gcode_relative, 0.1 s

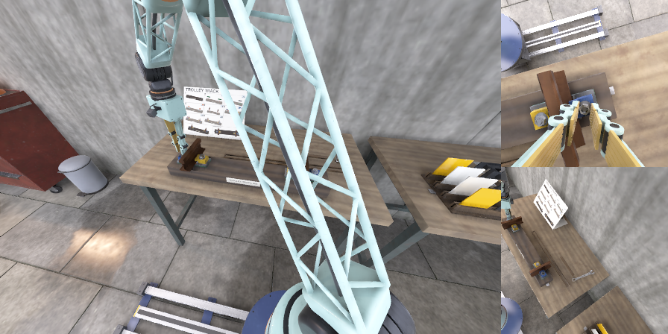R 783 270 138, 0 0 -100, 82 58 0, 23. Base. Head -20 42. Camera 59 182 597, 70 -25 -66, -34 -94 0

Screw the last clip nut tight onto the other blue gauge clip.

G91 G1 X0.0 Y0.0 Z0.0 A0.0 B0.0 C8.6 S23.2
